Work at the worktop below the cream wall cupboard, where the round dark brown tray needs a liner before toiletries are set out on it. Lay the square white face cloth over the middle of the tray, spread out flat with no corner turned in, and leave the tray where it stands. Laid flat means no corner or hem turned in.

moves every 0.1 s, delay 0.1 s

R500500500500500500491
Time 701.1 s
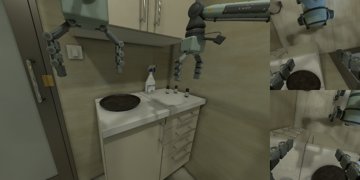C515 R557514348500600500411500454116e607481285 L474505308500600500411500454116e426460240

R500503505501500501500
R499508514503501502474
R498514525506502503500
R497519534508502503460
R497522540509502504469
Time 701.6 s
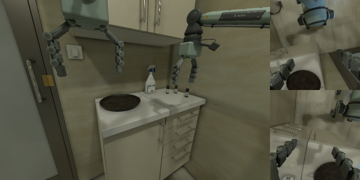C515 R556520358496600508410500456087e608484288 L474505308500600500411500454116e426460240

R496525544510502505464
R496526546511503505500
R496527547512503505479
R496527546512503505500
R497528544512502505486
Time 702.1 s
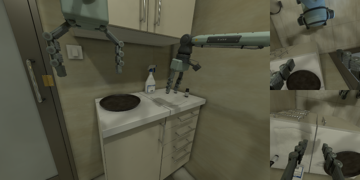C515 R554533380489596525408500460041e608489295 L474505308500600500411500454116e426460240

R497529541511502504500
R497530536509502504500
R497526529508502503500
R498520521506502502500
R499513512504501501500
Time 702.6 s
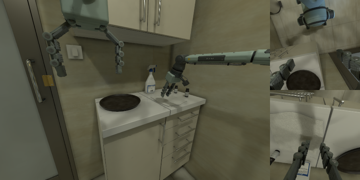C515 R553548400484590540407500464032e607495302 L474505308500600500411500454116e426460240

hold
hold
hold
R500501500
R500508500
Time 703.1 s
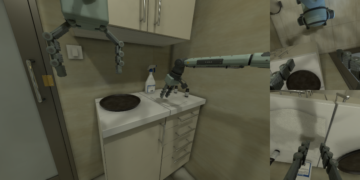C515 R553550402484589542407500464032e607497303 L474505308500600500411500454116e426460240

R500515500
R500517500
R500515500
R500513500
R500511500
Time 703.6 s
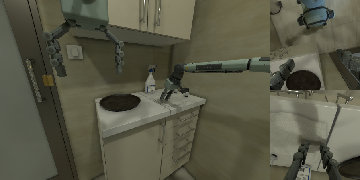C515 R552558402484589542407500464032e608499304 L474505308500600500411500454116e426460240

R500507500
hold
hold
R500502500500500500490
R501502500500500500490
R501502500499500500490
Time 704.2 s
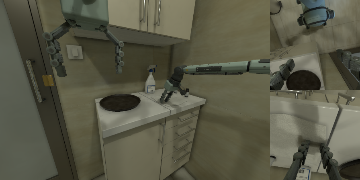C515 R553559402484589543407500464032e609500304 L474505308500600500411500454116e426460240

R502502500
R502502501500500500490
R503501501500500500490
R503501501499500500490
R502501501500500500494
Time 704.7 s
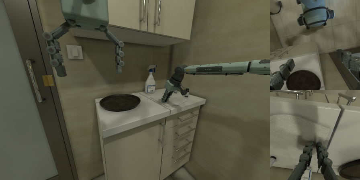C515 R554559402483589543407500464010e609500304 L474505308500600500411500454116e426460240

hold
hold
hold
R493496498500502500500
R486492497500505500500
R477492495500508500500
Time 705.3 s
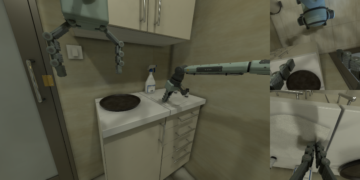C515 R552558402484589543406500466004e607498304 L474505308500600500411500454116e426460240

R472496494499510500500
R469498494500511500500
R468500493500511500500
R468501493500511500500
R468503493500511500500
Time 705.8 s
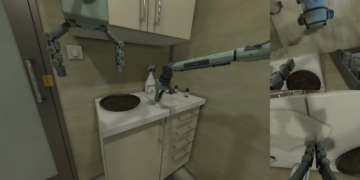C515 R536557398494589545401500485004e593485308 L474505308500600500411500454116e426460240

R473505494500509501500e477490508
R480506495500506501500e488500509
R491504498500503500500e495503506
R497501500500501500500
hold
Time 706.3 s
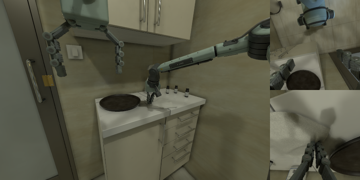C515 R525559396500589545400501498004e585482311 L474505308500600500411500454116e426460240

R500500500500500501500
R501500500500500501514 L501501501500501500494
R501501500500500500500 L506504508502503501500
R500501500500500500524 L511508517505506502484
L517512525507510503500
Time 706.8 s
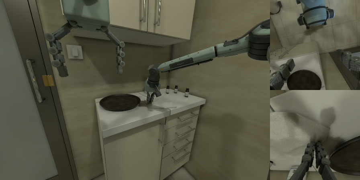C515 R525559396499589545400500498004e586483311 L476506311499600503410500457116e428460242

R500500500500500500528 L521515531509512504474e517503515
L524517534511513504500e518503515
R501499500 L524518536512514503480e515505515
R502493500 L524517536512515502500e513507515
R504485500 L524517536512514501483e511508515
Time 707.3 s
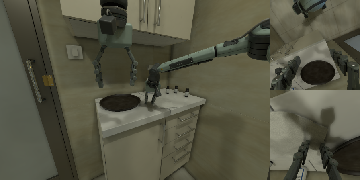C515 R526558396499589545400500498032e586483311 L488515328495598521402499480079e437463251

R511479498500498500500 L524517535512514500500e509508515
R519478496500496500500 L523518535512514500484
R530485494500494500500 L523519536512514500500
R537495493500493500500 L523519536512515499485
R542500492500493499500 L523519535512515498500
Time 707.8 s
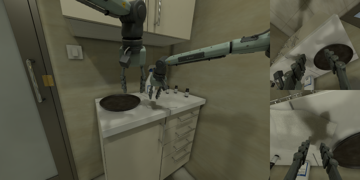C515 R534549394496589546400500492032e595485306 L499523346501592539400500504057e441468259

R542502492499492499500 L522519535512514498487e503514516
R539502493499493500500 L522520535512514497500e503516517
R536503493500494499500 L522521536512514496490e500520519
R529502494500495499500 L521523536512514496500e499524522
R521501496499496499500 L521525535511514496500e499528523
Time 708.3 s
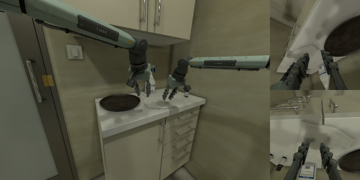C515 R557550390489589545403499477032e617504295 L513536367520580556406500534032e442481272

R511501499 L519527534510514495500e498532523
R503501500 L517528530509512495500
L512522524508509496500
L509516517506507497500
L504508509
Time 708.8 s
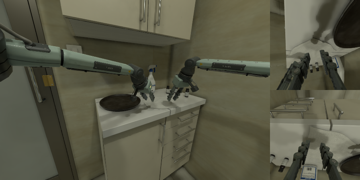C515 R561550389488589544403500475032e618506294 L522549383539569562415500553032e442497283

R500500500 L501502503501501499500
hold
L499500500
hold
hold
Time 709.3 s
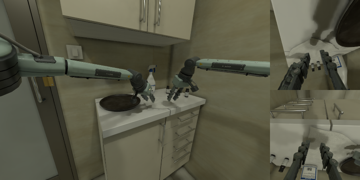C515 R561550389489589544403500475032e618506294 L523551384541567562417500555032e442498283

R501508499 L501507500498500501500e501508504
R502515499 L502515501497500502500e502515507
R502518500 L503518501497500502500e503514506
R502516500 L502516500
R501513499 L501513500499500501500
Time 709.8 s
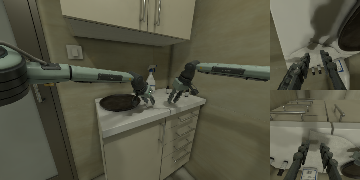C515 R562555389489589544403500475032e620509294 L524556384539570560417500555032e443502285

R500510499 L500511500
R499506500 L499506500
R500503500500500500500
hold
L500504500
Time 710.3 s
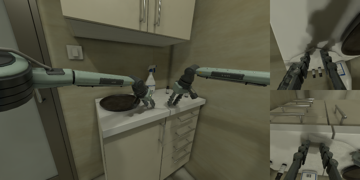C515 R562559389488589544403500475032e621512295 L524559385539570559417500555032e443504286

R500503500499500500490 L500504500499500500490
L500503500
R500502500500500499490 L500502500499500500490
L501502500500500500490
R499502501499500500490 L502502501500500500490
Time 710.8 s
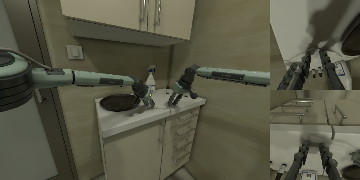C515 R562559389488589544403500475022e621512294 L524559384539570559417500555022e443504286

R499502501499500500490 L502502501499500501490
R498502501500500500490 L502502500499500501490
R498501500500500500490 L502502500500500500493
L502501500500500500494
R500501500500500499494 L502501500500500500495
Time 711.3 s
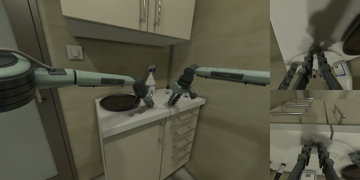C515 R561559389488589544403500475012e620512295 L525559385539570559417500555006e444504286

R500501500500500500494 L501501500
R500501500500500500494
hold
hold
hold
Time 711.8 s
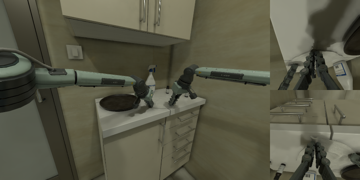C515 R561559388488589544403500474004e620512295 L525559385539570559417500555003e444504286

R500493502501500500500 L500493501500499500500
R500484504503500501500 L500484502502499499500
R500474504505499502500 L499474503504498498500
R499467505507498502500 L498468504504498497500
R497463507507498502500 L496463506504498497500
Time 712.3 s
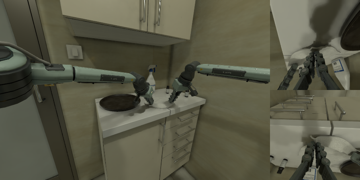C515 R561551390486586549404499474004e621510293 L525551385539567563415500553002e444500284

R494461509507498502500 L493461507505497497500
R491460510508498502500 L491460508505497497500
R489460511509498502500 L490459509505498497500e497487493
R488460512508499502500 L487460510506497497500
R487460512508498503500 L487460510506497497500
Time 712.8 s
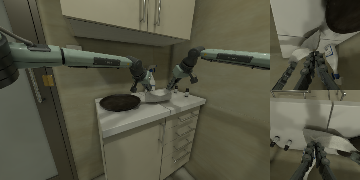C515 R557531395482578559405500470004e618503292 L521532389540560569413500550002e442495282

R488462512508498503500 L487462509505498497500
R489466511507498503500 L489466509505498497500
R491472508506499502500 L491473507504498498500
R495485504 L495485504502499499500
R499496502
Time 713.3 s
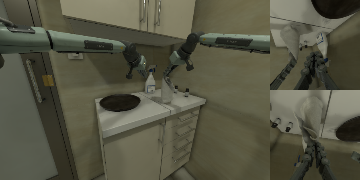C515 R550511401477569568405500468004e613494293 L515512394539551576411500546001e441491279

hold
hold
hold
L500500500
hold
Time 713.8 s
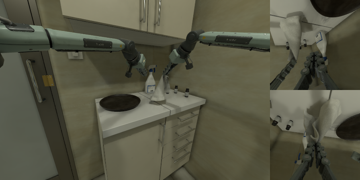C515 R550511401476569569405500468004e613494293 L515511394539551577411500546001e441491279

hold
hold
hold
hold
hold
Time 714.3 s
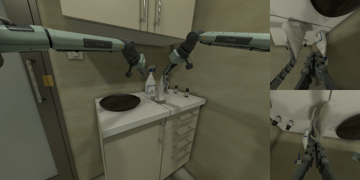C515 R550511401476569569405500468004e613494293 L515511394539551577411500545001e441491279

hold
hold
hold
hold
hold
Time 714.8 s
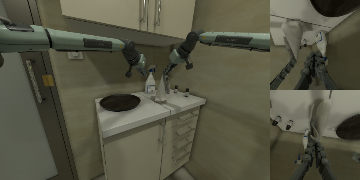C515 R550511401476569569405500468004e613494293 L515511394539551577411500546001e441491279

hold
hold
hold
hold
hold
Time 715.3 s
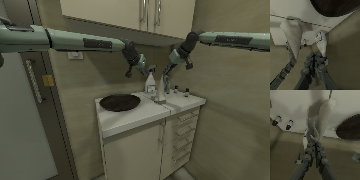C515 R550511401476569569405500468004e613494293 L515511394539551577411500546001e441491279

hold
hold
hold
hold
hold
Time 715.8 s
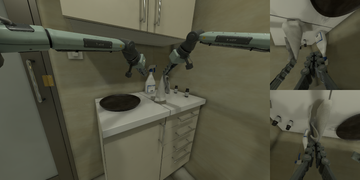C515 R550511401476569569405500468004e613494293 L515511394539551577411500546001e441491279

hold
hold
hold
hold
hold
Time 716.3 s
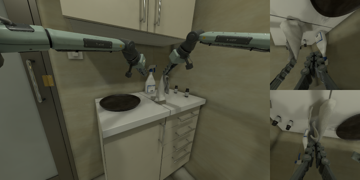C515 R550511401476569569405500468004e613494293 L515511394539551577411500546001e441491279

hold
hold
hold
hold
hold
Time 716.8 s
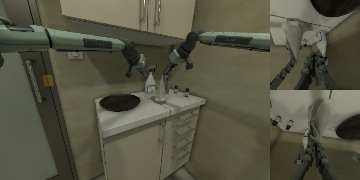C515 R550511401476569569405500468004e613494293 L515511394539551577411500546001e441491279

hold
hold
hold
hold
hold
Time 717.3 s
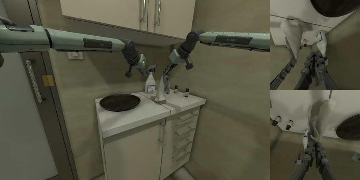C515 R550511401476569569405500468004e613494293 L515511394539551577411500546001e441491279

hold
hold
hold
hold
hold
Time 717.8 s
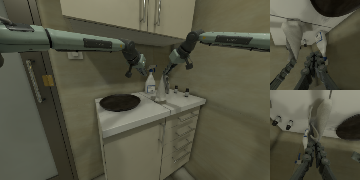C515 R550511401476569569405500468004e613494293 L515511394539551577411500546001e441491279

hold
hold
hold
hold
hold
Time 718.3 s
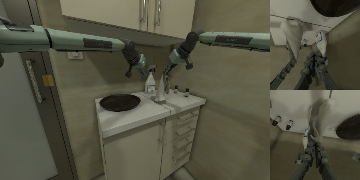C515 R550511401476569569405500468004e613494293 L515511394539551577411500546001e441491279

hold
hold
hold
hold
hold
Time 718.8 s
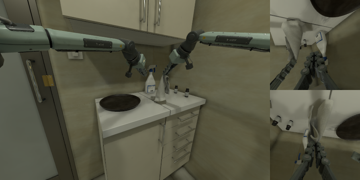C515 R550511401476569569405500468004e613494293 L515511394539551577411500546001e441491279

hold
hold
hold
hold
hold
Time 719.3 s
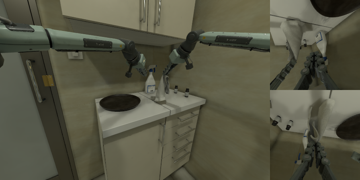C515 R550511401476569569405500468004e613494293 L515511394539551577411500546001e441491279

R498492499499505505500 L497500497500499500500
R496483498499510511500 L495501494501498500506
R495478497499511513500 L492501491502498499500
R495480497499512514500 L492502489501497499508
R493483497498512514500 L489503488501496499500
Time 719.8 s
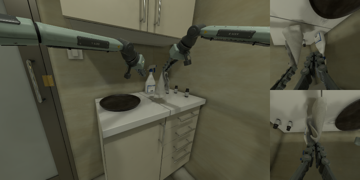C515 R549504400476566571403484481004e612491292 L512512391537549579410500543004e438488277

R492486497498512514500 L488503486502496499504
R489489496498512515500 L486503483502496499500
R487492495498512515500 L485504481502495499505
R486494494497512514500 L484504480503494500500
R486495494497511514500 L484505480502494500505e506473472
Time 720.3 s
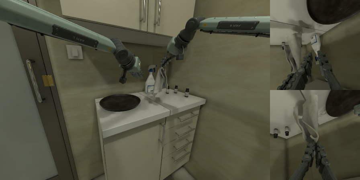C515 R543498398475562574409458505004e609487290 L505514382531545584406500535017e433477267

R484497494497511515500 L483506479502494499500e505476474
R483499494497512515500 L484507479502493499504e501482478
R482500494496512514500 L484507479502493499500e496489483
R483501494496511514500 L485508480503493499505e490495488
R483501494497511515500 L487509480503493499500
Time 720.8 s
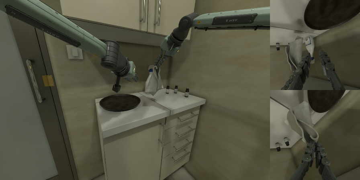C515 R533497394475560576430435529004e605480287 L495518370520539590403500522031e432465253

R482500493497511515500 L489510479503493499504
R482500493496511515500 L490511479503493499500
R481501493496511515500 L492513480503492500503
R482501493496511515500e491492499 L494514480503492500500
R482500493497511515500e495497504 L496514480503492500500
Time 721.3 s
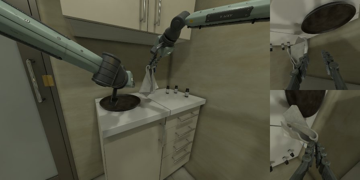C515 R524497391475559577456422545004e601475285 L490523359509533594400500510038e427465251

R481501493497511515500e496500507 L496513483503493500500
R482501493496511515500e496501509 L498513485502494500504
R481501493496510515500e493498506 L499512487501495500500
R481501493497510515500e493498506 L499509489502495500500
R481500493497510515500e495502510 L498507491502496500500
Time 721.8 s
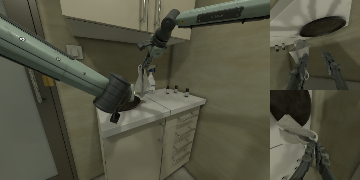C515 R512497387475556579492418556004e597473289 L489530350497528596400500497042e431465252

R481501493496511516500e493501510 L499506493501497500500
R481501493496511516500e491498507
R480500493497510515500e491499509 L499501499
R481501493497510515500e492500511
R481501493496510516500e492501512
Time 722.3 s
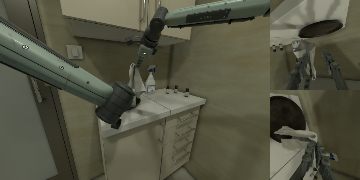C515 R502498383475554580528425560004e592473294 L488532348495527596400500495042e433465253

R480501493496510516500e490501512
R481501494497509514500e490503513
R489500496498506509500e494503510
R497500499e499502504
Re500501501
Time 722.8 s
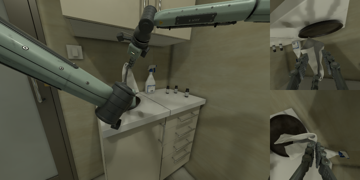C515 R495498380475553581550435558004e588474299 L488532348495527596400500495042e433465253

hold
hold
hold
hold
hold
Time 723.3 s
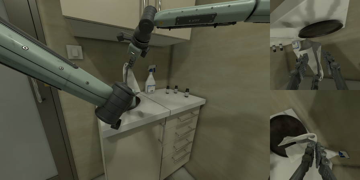C515 R495498380475553581549435558004e589474299 L488532348495527596400500495042e433465253

hold
hold
hold
hold
hold
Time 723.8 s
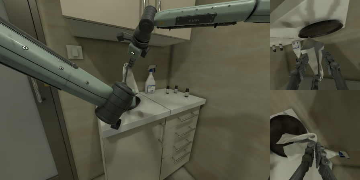C515 R495498380475553581549435558004e589474299 L488532348495527596400500495042e433465253

hold
hold
hold
hold
hold
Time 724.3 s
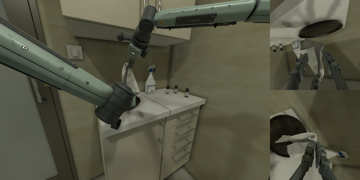C515 R495498380475553581549435558004e589474299 L488532348495527596400500495042e433465253

hold
hold
hold
hold
hold
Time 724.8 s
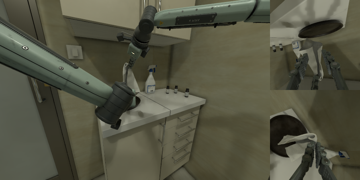C515 R495498380475553581549435558004e589474299 L488532348495527596400500495042e433465253

hold
hold
hold
hold
hold
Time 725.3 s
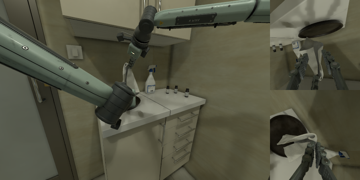C515 R495498380475553581549435558004e589474299 L488532348495527596400500495042e433465253

hold
hold
hold
hold
hold
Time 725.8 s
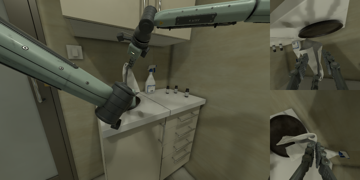C515 R495498380475553581549435558004e589474299 L488532348495527596400500495042e433465253

hold
hold
hold
hold
hold
